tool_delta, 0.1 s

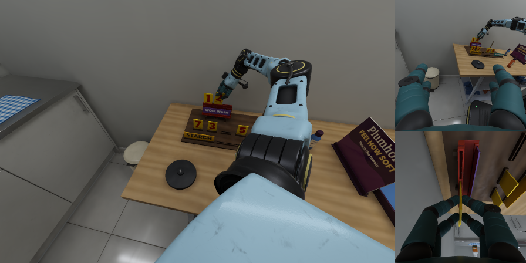R 130 443 687, -43 90 11, -18 3 -98, 0, tips 19 -6 131, 19 8 131, -19 7 130, -19 -7 130. L -479 312 -55, 40 26 88, 91 -18 -36, 112, tips 19 66 131, 19 -66 131, -19 -66 131, -19 66 131. Base. Head -54 47. Camera 1426, 0 73 68, 100 0 0

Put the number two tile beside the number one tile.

R502500504500504500500t500512495i500482491m500482491r500517491 L500500500500500500500 E500500
